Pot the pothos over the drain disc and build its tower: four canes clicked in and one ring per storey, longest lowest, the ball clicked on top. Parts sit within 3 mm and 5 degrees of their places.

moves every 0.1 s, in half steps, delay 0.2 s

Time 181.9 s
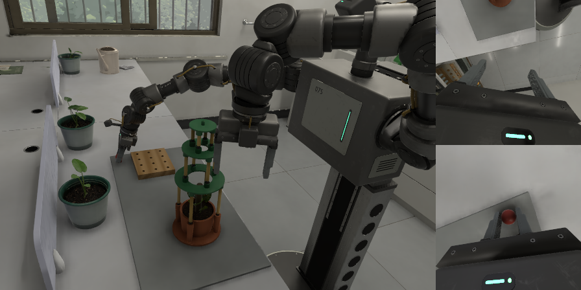C530 R409687535466594492477500597029e488594552 L520592386500600500600500495090e583513373

hold
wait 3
R500482498
R504462494
R522434479
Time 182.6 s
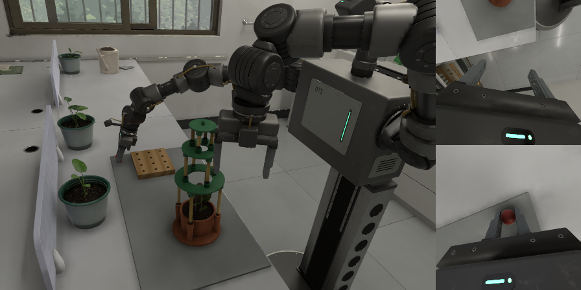C530 R409686535466594492477500597027e488594552 L520592386500600500600500495090e583513373

R539416461
R554406444
R563408434
R567408429e509428515
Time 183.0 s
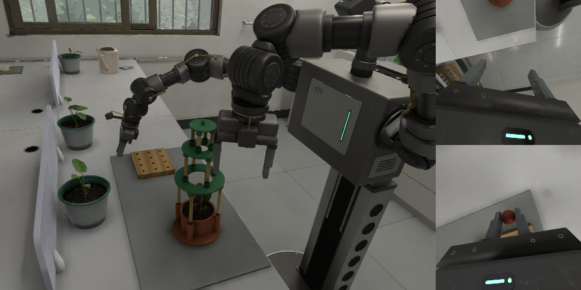C530 R413675531466594492477500597027e489583558 L519592386500600500600500495090e583513373

R567412429e508434503
R569414429e507440492
R569414427e505446484
R571414425e506442476
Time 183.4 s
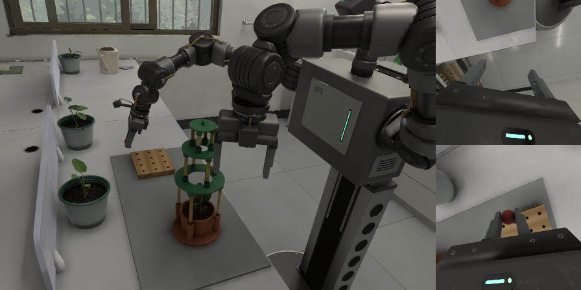C530 R426656517466594492477500597027e491569563 L520592386500600500600500495090e583513373

R571418425e506442468
R571418425
R572418423e512432451
R574418423e516424443
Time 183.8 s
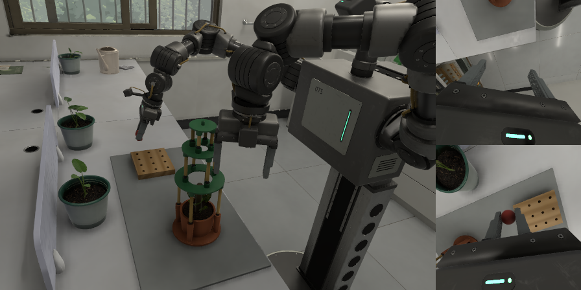C530 R441638502466594492477500597027e492557559 L520592386500600500600500495090e583513373

R574418423500500498500e524414438
R574420423e533414436
R574420423e541414433
R572422423e547420433
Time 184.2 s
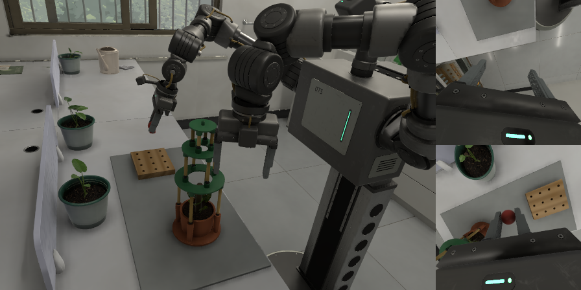C530 R456621486466594492477500597027e496542548 L520592386500600500600500496090e583513373

R572422423e547430433
R574422423e557428432
R574424423e563432432
R576424421e563442432
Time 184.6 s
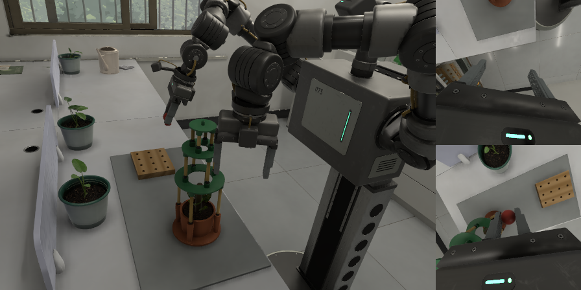C530 R471604470466594492477500597027e505525534 L520592386500600500600500495090e583513373

R574428423e561454434
R569434427e571452435
R563444432e568460441
R545472453e541480459
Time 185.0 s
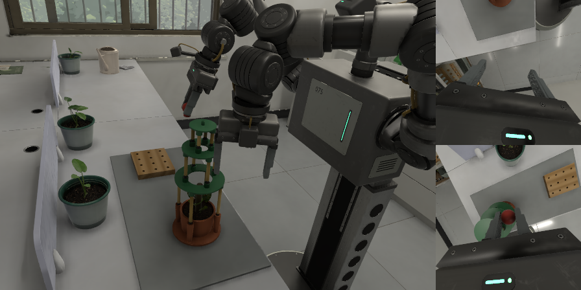C530 R487589454466594492477500597027e518513520 L520592386500600500600500495090e583513373

R524502476e512498479
R507514492
R498514500
R498508500
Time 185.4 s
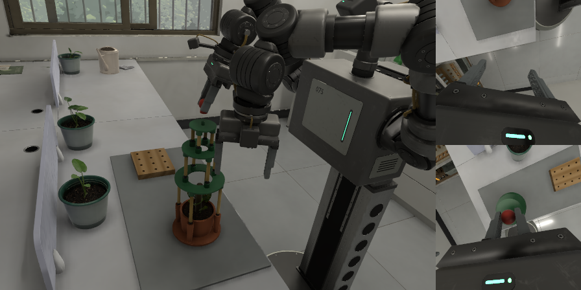C530 R497582444466594492477500597027e528508511 L520592385500600500600500496090e583513373

R500504500
hold
hold
hold
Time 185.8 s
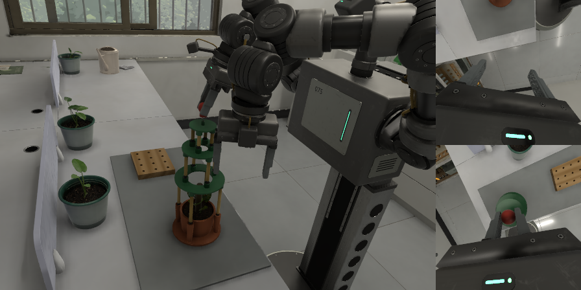C530 R496584444467594492477500597027e527508510 L519592386500600500600500495090e583513373

hold
hold
R502510500
R502522500
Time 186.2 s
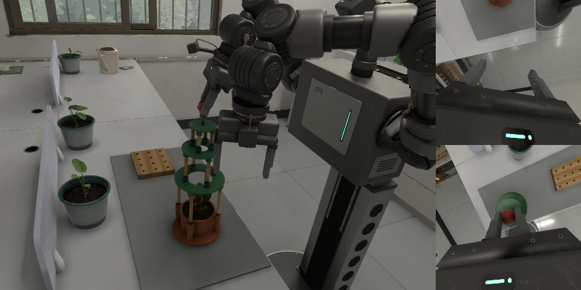C530 R496584444467594492477500597027e527508510 L520592386500600500600500495090e583513373

R500532500
R498536500
R498534500
R498528500
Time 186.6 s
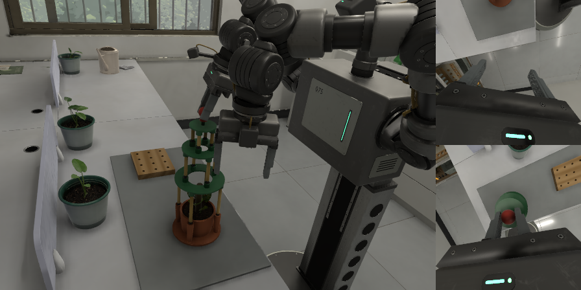C530 R497588443467594492477500597027e525510510 L520592386500600500600500495090e583513373

R496526500
hold
hold
hold
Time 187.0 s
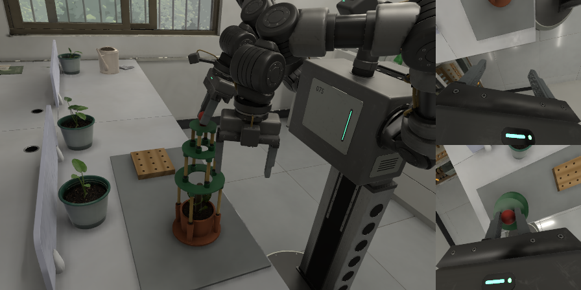C530 R497591444465593492477500597027e523511509 L520591386500600500600500495090e583513373

hold
R498510500
R500496502
R500494502
hold
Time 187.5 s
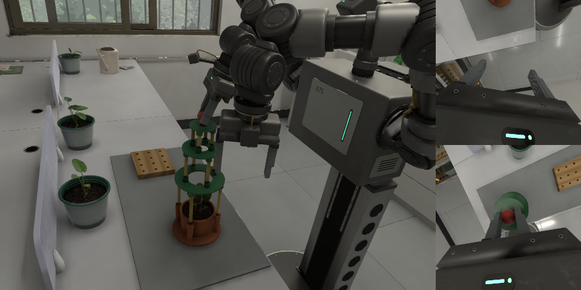C530 R497591444466594492477500597027e523511510 L520592386500600500600500495090e583513373

R504494500
hold
hold
hold
